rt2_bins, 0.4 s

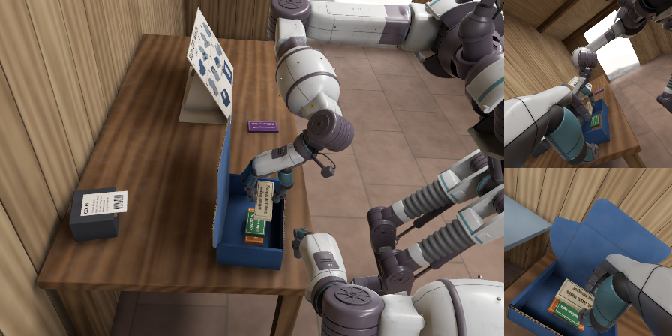R 617 194 917, 6 -2 -100, 99 -10 7, 38, tips 21 28 153, 30 86 155, 6 87 155. L 543 467 993, 3 -37 -93, -16 91 -37, 54, tips 21 -21 154, 30 -95 155, 6 -95 155. Base. Camera 714 922 1673, -6 -74 -67, -100 2 7

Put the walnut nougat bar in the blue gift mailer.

0 131 127 115 129 128 128 204 128 128 128 128 128 128 128 128 128 128 128 128 128 128 128 139 128 128 128 128 128 128 128 128 128 128 128 128
